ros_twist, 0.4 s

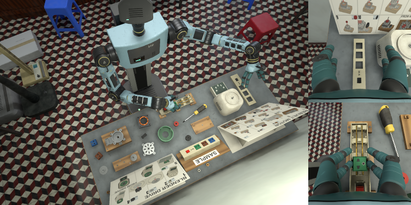R 400 96 855, 0 64 -77, 100 0 0, 34, tips 19 -25 131, 19 25 131, -19 25 131, -19 -25 131. L 498 593 957, 67 -1 -74, -2 -100 0, 112, tips 19 66 131, 19 -66 131, -19 -66 131, -19 66 131. Base. Camera 736 -203 2043, -32 13 -94, 41 91 -1

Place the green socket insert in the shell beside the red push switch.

right_twist: {linear: {x: -0.001, y: 0.002, z: -0.014}, angular: {x: 0.00, y: 0.00, z: 0.00}}
right_gripper: {position: 0.033}
right_thumb: {thumb_x: 0.000, thumb_y: 0.000, thumb_z: 0.000}
right_index: {index_x: 0.000, index_y: 0.000, index_z: 0.000}
right_middle: {middle_x: 0.000, middle_y: 0.000, middle_z: 0.000}
right_ring: {ring_x: 0.000, ring_y: 0.000, ring_z: 0.000}
left_twist: {linear: {x: 0.000, y: 0.000, z: 0.000}, angular: {x: 0.00, y: 0.00, z: 0.00}}
left_gripper: {position: 0.112}
left_thumb: {thumb_x: 0.000, thumb_y: 0.000, thumb_z: 0.000}
left_index: {index_x: 0.000, index_y: 0.000, index_z: 0.000}
left_middle: {middle_x: 0.000, middle_y: 0.000, middle_z: 0.000}
left_ring: {ring_x: 0.000, ring_y: 0.000, ring_z: 0.000}
cmd_vel: {linear: {x: 0.000, y: 0.000}, angular: {z: 0.000}}
